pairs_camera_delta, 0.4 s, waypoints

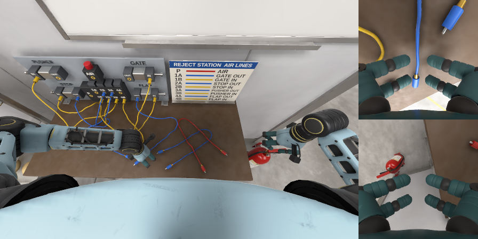R 391 113 557, 0 47 88, -95 -28 15, 20, tips 19 -18 109, 19 18 109, -19 18 109, -19 -18 109. L -170 179 657, 0 47 88, 74 60 -31, 22, tips 19 19 109, 19 -19 109, -19 -18 109, -19 19 109. Base. Head 1 62. Camera 676, 0 -47 -88

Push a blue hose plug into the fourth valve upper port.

R: position x=+0 y=+0 z=+0 grip=+1 thumb thumb_x=+0 thumb_y=-1 thumb_z=-1 index index_x=+0 index_y=+0 index_z=+0 middle middle_x=+0 middle_y=+0 middle_z=+0 ring ring_x=+0 ring_y=+0 ring_z=+0 | L: position x=-6 y=-4 z=-22 grip=-2 thumb thumb_x=+0 thumb_y=-1 thumb_z=+0 index index_x=+0 index_y=+1 index_z=+0 middle middle_x=+0 middle_y=+1 middle_z=+0 ring ring_x=+0 ring_y=-1 ring_z=+0 | base forward=+0 left=+0 turn_left=+0.0
